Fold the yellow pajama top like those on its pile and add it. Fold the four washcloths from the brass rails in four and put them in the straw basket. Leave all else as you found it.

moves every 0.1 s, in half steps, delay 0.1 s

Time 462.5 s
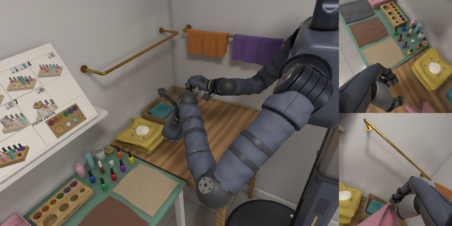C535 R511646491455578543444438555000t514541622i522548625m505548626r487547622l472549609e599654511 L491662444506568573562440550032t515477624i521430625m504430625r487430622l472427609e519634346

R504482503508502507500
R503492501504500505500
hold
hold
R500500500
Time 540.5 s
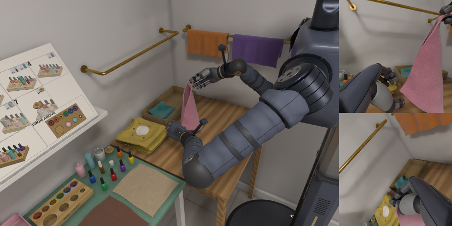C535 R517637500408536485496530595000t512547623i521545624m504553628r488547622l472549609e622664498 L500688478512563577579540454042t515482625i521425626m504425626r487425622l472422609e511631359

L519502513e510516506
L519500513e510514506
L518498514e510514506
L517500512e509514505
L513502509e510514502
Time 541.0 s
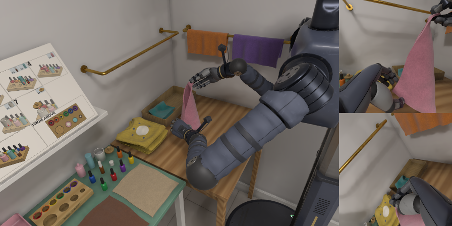C535 R517637500408536485496530595000t512547623i521545624m504553628r488547622l472549609e622664498 L505688481512563577579540454042t515482625i521425626m504425626r487425622l472422609e514635361

L508500507e509512500
hold
hold
hold
hold
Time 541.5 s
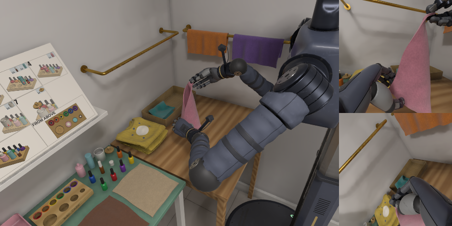C535 R517637500408536485496530595000t512547623i521545624m504553628r488547622l472549609e622664498 L507688483512563577579540454042t515482625i521425626m504425626r487425622l472422609e515638361

hold
Lt500495500i500505500m500505500r500504500l500504500
Li500506500m500506500r500505500
Lt500495500i500506500m500506500r500505500l500504500
Lt500495500i500506500m500506500r500505500l500505500
Lt500495500i500506500m500506500r500505500l500505500
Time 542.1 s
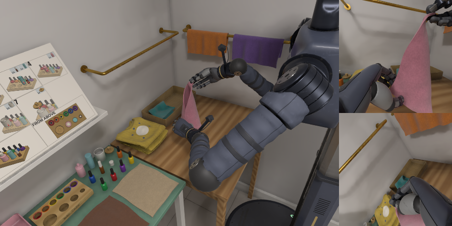C535 R517637500408536485496530595000t512547623i521545624m504553628r488547622l472549609e622664498 L507688483512563577579540454033t515478625i521430626m504430626r487429622l472426609e515638361

Lt500495500i500506500m500506500r500505500l500505500
Lt500495500i500506500m500506500r500505500l500505500
Lt500495500i500506500m500506500r500505500l500505500
Lt500495500i500507500m500506500r500505500l500506500
Lt500495500i500507500m500506500r500505500l500506500
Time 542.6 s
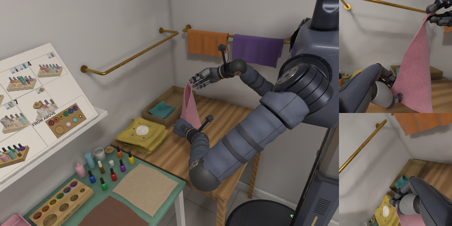C535 R517637500408536485496530595000t512547623i521545624m504553628r488547622l472549609e622664498 L507688483512563577579540454016t515470625i521439626m504439626r487437622l472434609e515638361

Lt500495499i500507499m500506499r500505500l500506500
Lt500495500i500507499m500506500r500505500l500506500
Lt500495500i500506499m500506500r500505500l500506500
Lt500494500m500506500r500505500l500506500
Lr500506500l501506500
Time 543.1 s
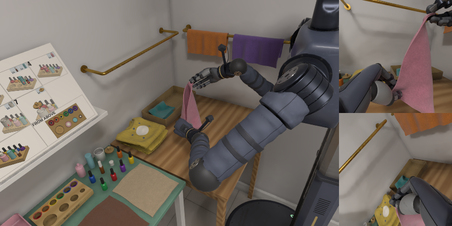C535 R517637500408536485496530595000t512547623i521545624m504553628r488547622l472549609e622664498 L507688483512563577579540454001t515465625i521448626m504449626r487445622l472444609e515638361

Lt501480493i499512495m500506496r500506500l501505500
Lt504464483i498521490m501511493
Lt506454473i497527486m502514491
hold
hold
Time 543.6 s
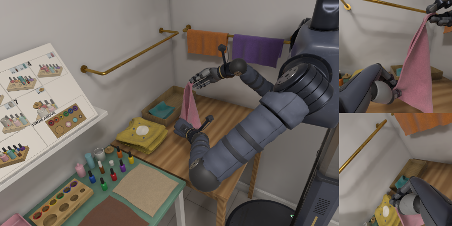C535 R517637500408536485496530595000t512547623i521545624m504553628r488547622l472549609e622664498 L507688483512563577579540454000t515462625i521449626m503451626r487453622l473451610e515638361

Lt507457475
hold
hold
hold
L502500499
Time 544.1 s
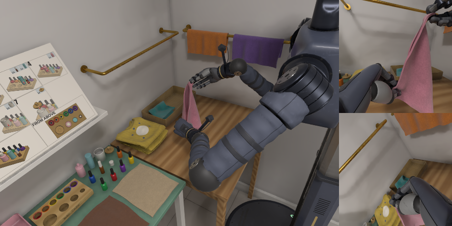C535 R517637500408536485496530595000t512547623i521545624m504553628r488547622l472549609e622664498 L507688483512563577579540454000t514461625i521450626m503451626r487453622l473451610e515638361

hold
hold
L500500500
hold
hold
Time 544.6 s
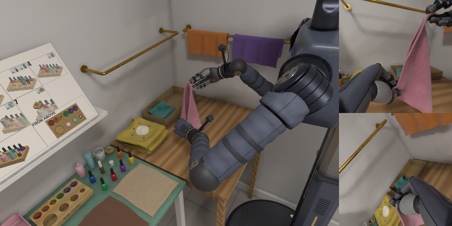C535 R517637500408536485496530595000t512547623i521545624m504553628r488547622l472549609e622664498 L507688483512563577579540454000t514461625i521450626m503451626r487453622l473451610e515638361

hold
hold
hold
hold
hold
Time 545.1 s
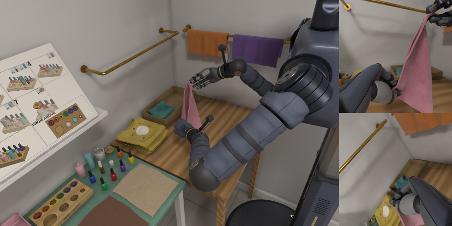C535 R517637500408536485496530595000t512547623i521545624m504553628r488547622l472549609e622664498 L507688483512563577579540454000t514461625i521450626m503451626r487453622l473451610e515638361

hold
hold
R504502503499500498500 L498496496499500503500
R507502505e505496511 L497490493497498508500
R512504507498500496500 L496486487494494512500
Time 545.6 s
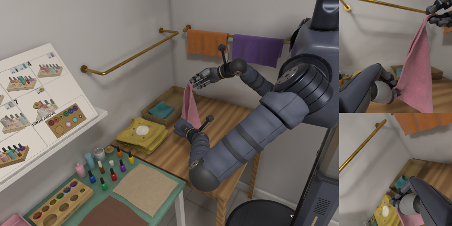C535 R518637501408536484496531595000t512547623i521545624m504553628r488547622l472549609e622664498 L506688482511564576579541454000t514461625i521450626m503451626r487453622l473451610e515637361

R516506510496500497500 L496480482493492514500
R517510512496500495500 L494478478491490518500
R518508514497500495500 L494474478492490520500
R519510511497500495500 L495474480492490520500
R519512511496500495500 L495474480490488520500
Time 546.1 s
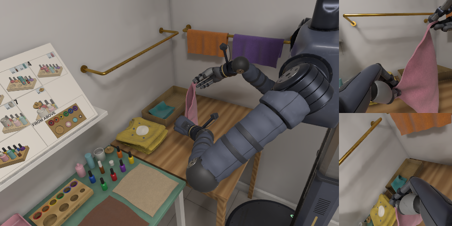C535 R521639503409539484497533594000t512547623i521545624m504553628r488547622l472549609e626664501 L505683478497569573576549457000t514461625i521450626m503451626r487453622l473451610e513634358

R518512509495500494500 L498472481490488520500
R516510510497500493500 L499472480490490520500e492488497
R516512510497500493500 L499472480492488520500e493490499
R515514508495500494500 L499470483492486521500
R517514507496500495500 L501470484492486521500
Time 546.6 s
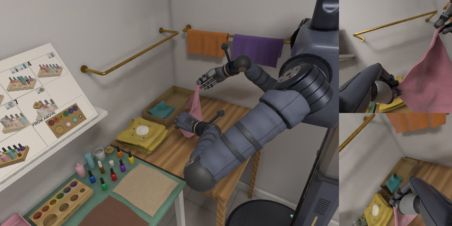C535 R526643506412544482499537593000t512547623i521545624m504553628r488547622l472549609e630664502 L503675471474572564570560460000t514461625i521450626m503451626r487453622l473451610e512631357

R516514506496498495500 L503470483492486520500
R516514506495498494500 L506470484492484520500
R513516505495500494500e513496509 L505470487492484521500
R512516503495500494500 L505470487492484521500
R512518501493500495500 L506470488492484521500
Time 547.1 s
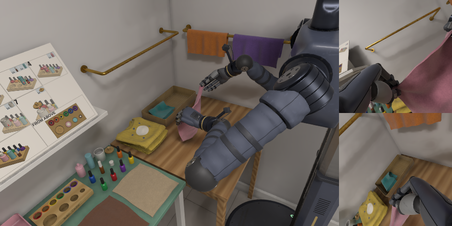C535 R530647507415547479501541591000t512547623i521545624m504553628r488547622l472549609e634663503 L503666467452570553562570465000t514461624i521450626m503451626r487453622l473451610e512633358

R512518501490500494500 L506472490494482520500
R512520501490502494500 L507474492495482522500
R509520500490502494500 L508476494495482522500e504516531
R506518499491502495500 L506480495494482520500
R506514499494502496500 L505484496496486515500
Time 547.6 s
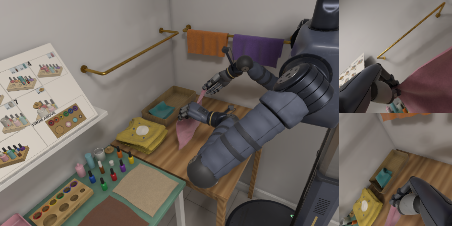C535 R533652507417550476504548587000t512547623i521545624m504553628r488547622l472549609e637663503 L504659464432561541553579470000t514461624i521450626m503452626r487453622l473451610e514637364

R504512500496502495500 L504490498498490510500
L504492498
L502498499499498503500
hold
hold
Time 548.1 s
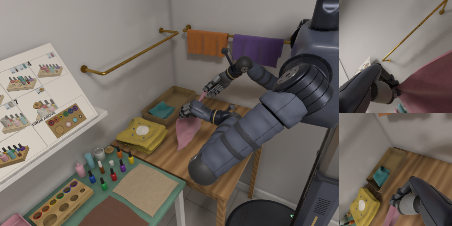C535 R534654507418551475506551586000t512547623i521545624m504553628r488547622l472549609e638663502 L504657463426557535550582472000t514461624i521450626m503452625r487453622l473451610e515639368

hold
hold
hold
hold
hold
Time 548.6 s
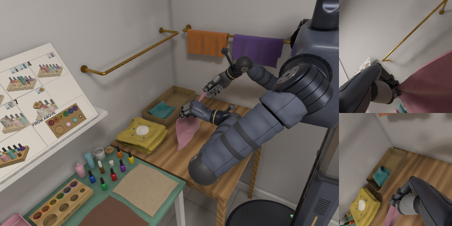C535 R534654507418551475506551586000t512547623i521545624m504553628r488547622l472549609e638663502 L504657463426557535550582472000t514461624i521450626m503452625r487453622l473451610e515639368

hold
R502500499
hold
R503500496 L501500497
R508500494 L508500494
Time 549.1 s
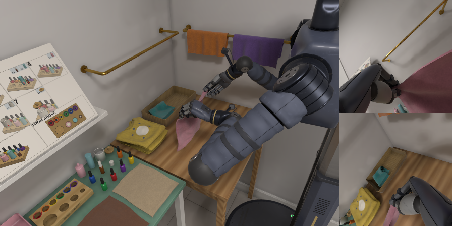C535 R534654507418551475506551586000t512547623i521545624m504553628r488547622l472549609e638663502 L504657463426557535550582472000t514461624i521450626m503452625r487453622l473451610e515639368

R514502491 L514502491
R519506489 L518504487
R518512487 L518510487
R513520489497500499500 L514520491499500498500
R507528497496500497500e521496499 L507530497498500496500
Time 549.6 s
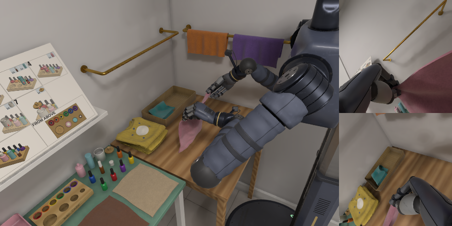C535 R538655505418551475506551586000t512547623i521545624m504553628r488547622l472549609e642663500 L508658460426557535550582472000t514461624i521450626m503452625r487453622l473451610e517640366

R501532502498500496500e517496503 L500534500498500496500
R495532504498500496500 L495532504498500496500
R492530506496500497500 L492530506e499500507
R488528508496500497500 L488530508499500498500
R485530510498500496500 L485528510498500496500
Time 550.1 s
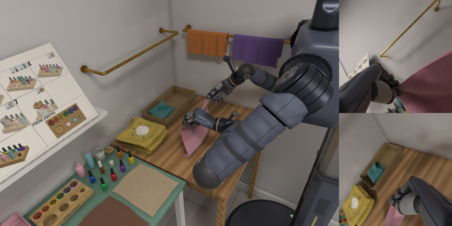C535 R537664505419553474507553585000t512547623i521545624m504553628r488547622l472549609e646663499 L507667461427560534552580471000t514461624i521450626m503452625r487453622l473451610e518642367

R483528510498500496500 L484528512
R483526510497500495500 L484528512497500499500
R485526511497500495500 L485528510496500497500
R485526511496500495500 L485526510
R484526512496500495500 L483526510498500496500
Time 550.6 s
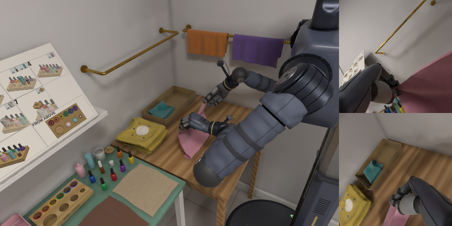C535 R533672508422556472509554584000t512547623i521545624m504553628r488547622l472549609e643663499 L503675464429562533554578469000t514461624i521450626m503452625r487453622l473451610e519643369

R484526512497500493500e481500511 L484526512
R482526513497500493500e481500511 L484524512498500496500
R482524513497500495500e479500508 L482524513
R482524513496500495500e478500506 L479524512498500496500
R479522512496500495500e477500507 L480524514
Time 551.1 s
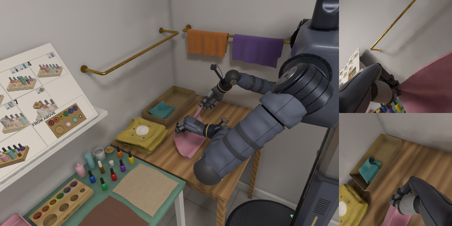C535 R529678511424558471512556582000t512547623i521545624m504553628r488547622l472549609e638663501 L499681467430564532556577468000t514461624i521450626m503452625r487453622l473451610e519644371

R480522514497500495500 L480520514499500498500
R480520514497500495500 L482518513498500496500
R483516510496500495500 L483516510
R488510508 L488512508e496496511
R494508505499500498500 L493508503
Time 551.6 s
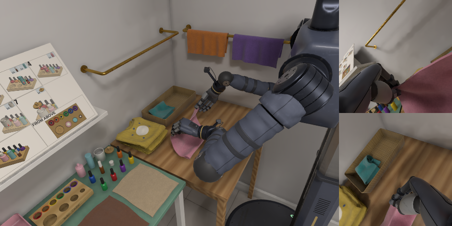C535 R523684514427560468514559580000t512547623i521545624m504553628r488547622l472549609e632663503 L494687470432566531558575467000t514461624i521450626m503452625r487453622l473451610e519644374

hold
L500502500
hold
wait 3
R494504505499500498500 L495504504499500498500
R486512509498500496500 L488510508
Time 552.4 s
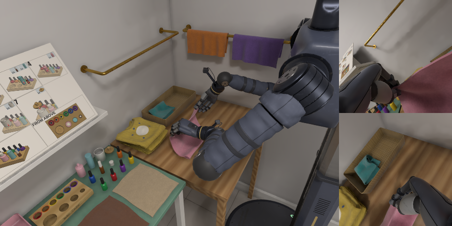C535 R523685515427561468514559580000t512547623i521545624m504553628r488547622l472549609e631663503 L493688471432566531558575467000t514461624i521450626m503452625r487453622l473451610e519644375

R480518514497500495500 L481516511499500498500
R478524515495500494500 L477522513
R478526515495502494500 L477524513498500496500
R484528512494500492500 L481526511
R486526509496500491500 L486524507498500496500
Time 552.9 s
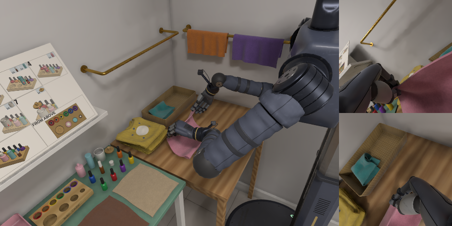C535 R518690518430563466517561578000t512547623i521545624m504553628r488547622l472549609e625663504 L488693474433568531559573466000t514460624i521450626m503452625r487453622l473451610e519644378

R492524506496500491500 L491522504498500496500
R495522503496500491500 L495520503498500496500
R500522500496500491500 L500518500496500497500
R508520494496502491500e497498504 L506516495e498500501
R519518489496502491500 L513514489498500496500
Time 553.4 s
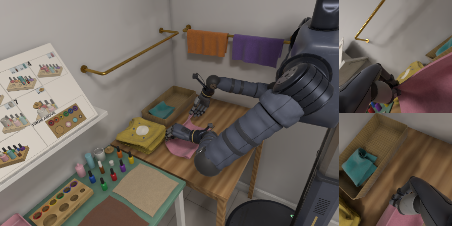C535 R516697519436567463522562575000t512547623i521545624m504554628r488547622l472549609e620662505 L486699475436571529562571465000t514460624i521450626m503452625r487453622l473451610e521645381

R525516483497502490500 L520512486
R530514479497502490500 L524512484498500496500
R530514479497500490500 L525512483
R528514480497500490500 L523510483499500498500
R525514483497500490500 L524512484498500496500
